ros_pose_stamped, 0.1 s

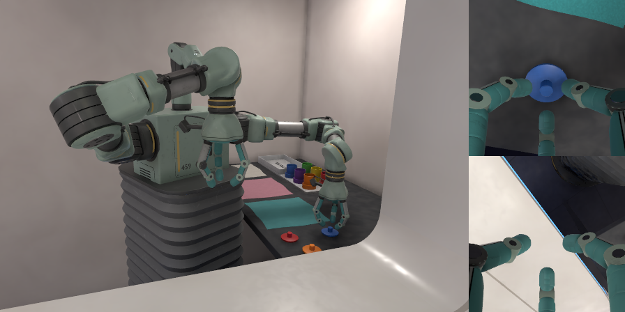R 382 -131 1169, 0 0 -100, 0 100 0, 39, tips 0 -28 146, 24 14 146, -24 14 146. L 399 327 924, 0 0 -100, -35 94 0, 37, tips 0 26 146, 23 -13 146, -23 -13 146. Base. Camera 919 -583 1396, -72 65 -24, 67 74 1
right_pose: {position: {x: 0.3817, y: -0.1311, z: 1.1693}, orientation: {x: -0.001, y: -1.000, z: 0.000, w: 0.001}}
right_gripper: {position: 0.0395}
right_thumb: {thumb_x: 0.0000, thumb_y: -0.0279, thumb_z: 0.1464}
right_index: {index_x: 0.0239, index_y: 0.0139, index_z: 0.1461}
right_middle: {middle_x: -0.0239, middle_y: 0.0139, middle_z: 0.1461}
left_pose: {position: {x: 0.3994, y: 0.3274, z: 0.9236}, orientation: {x: -0.179, y: 0.984, z: -0.001, w: 0.001}}
left_gripper: {position: 0.0366}
left_thumb: {thumb_x: 0.0000, thumb_y: 0.0264, thumb_z: 0.1462}
left_index: {index_x: 0.0229, index_y: -0.0130, index_z: 0.1460}
left_middle: {middle_x: -0.0226, middle_y: -0.0132, middle_z: 0.1462}
base: {forward: 0.0000, left: 0.0000, turn_left: 0.000}

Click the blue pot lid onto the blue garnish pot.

right_pose: {position: {x: 0.3815, y: -0.1310, z: 1.1694}, orientation: {x: -0.001, y: -1.000, z: 0.001, w: 0.002}}
right_thumb: {thumb_x: 0.0000, thumb_y: -0.0280, thumb_z: 0.1464}
right_index: {index_x: 0.0243, index_y: 0.0140, index_z: 0.1462}
right_middle: {middle_x: -0.0243, middle_y: 0.0140, middle_z: 0.1462}
left_pose: {position: {x: 0.3997, y: 0.3276, z: 0.9141}, orientation: {x: -0.177, y: 0.984, z: -0.001, w: 0.001}}
left_gripper: {position: 0.0311}
left_thumb: {thumb_x: 0.0000, thumb_y: 0.0243, thumb_z: 0.1468}
left_index: {index_x: 0.0213, index_y: -0.0124, index_z: 0.1467}
left_middle: {middle_x: -0.0202, middle_y: -0.0118, middle_z: 0.1461}
